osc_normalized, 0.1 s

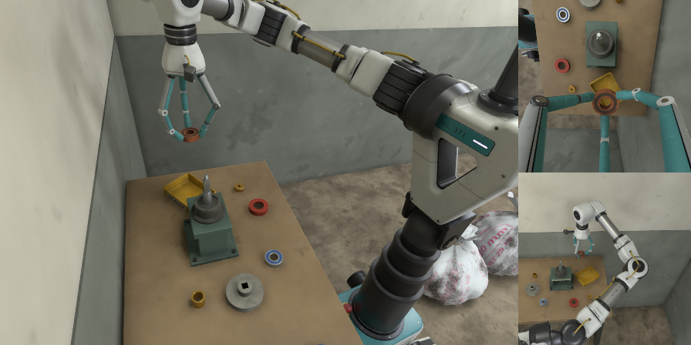R 538 -333 259, 0 1 -100, 82 -57 0, 39, tips 0 -24 198, 24 14 199, -22 13 199. Camera 665 283 648, -35 -69 -63, -91 41 6

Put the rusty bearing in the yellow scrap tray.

[0.001, -0.062, -0.129, 0.000, 0.000, 0.000, 0.73, 0.000, 0.007, -0.004, -0.009, -0.006, -0.006, 0.010, -0.006, -0.006]
